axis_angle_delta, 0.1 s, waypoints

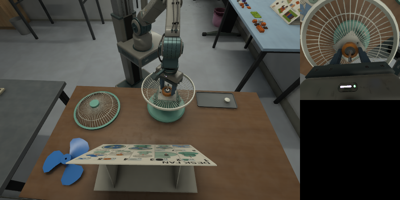R 581 -284 908, 0 0 -100, -99 -13 0, 52. Base. Camera 874 -643 1430, -46 39 -79, 68 74 -3

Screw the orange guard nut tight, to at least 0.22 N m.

position: 0.1 -0.1 0.1; rotation: 0.00 0.00 -1.00 2.0; gripper: 5.0
base: 0.0 0.0 0.0
